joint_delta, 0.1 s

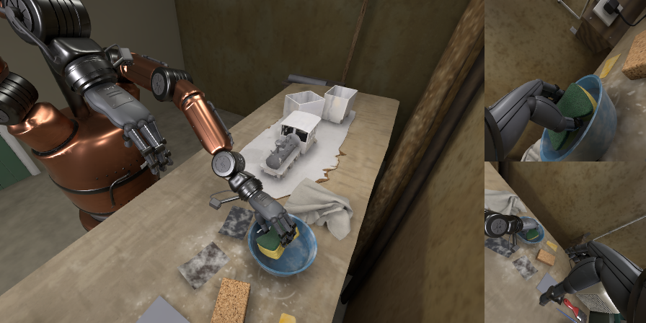R joints -33 27 -28 89 -19 33 17, 580 -134 311, 0 0 -100, 100 0 0, 81, tips 13 -10 103, 18 89 104, 3 90 105, -11 90 102. L joints -8 85 0 40 21 -10 -40, 790 -5 60, 48 -12 -87, -85 19 -49, 37, tips 13 -11 105, 17 -61 106, 3 -60 105, -11 -62 103. Torso joints 79. Camera 886 -301 539, -43 65 -63, 83 55 0

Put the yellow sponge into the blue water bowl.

L503523500470498506501485t500489499i500504499m500503499r500502500
